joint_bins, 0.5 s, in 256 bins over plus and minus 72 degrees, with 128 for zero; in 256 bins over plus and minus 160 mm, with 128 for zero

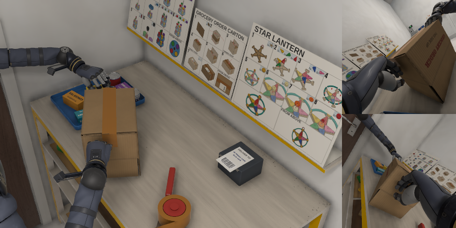R joints 11 33 -29 128 63 -48 -22, 417 -13 970, 24 52 -82, 34 74 58, 9, tips 15 35 124, 21 59 125, 4 59 125, -13 60 121, -28 62 109. L joints 46 66 -54 81 148 -54 -87, 558 299 978, 24 -52 -82, -35 74 -57, 10, tips 15 -34 124, 21 -59 126, 4 -59 126, -12 -60 121, -28 -61 109. Torso joints 719. Base. Camera 123 -1054 1993, 38 68 -62, 88 -48 0

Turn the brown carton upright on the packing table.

134 124 125 122 127 127 128 25 128 128 128 128 128 128 128 128 128 128 128 128 128 128 128 127 129 128 134 127 133 130 26 128 128 128 128 128 128 128 128 128 128 128 128 128 128 128 128 128 128 128
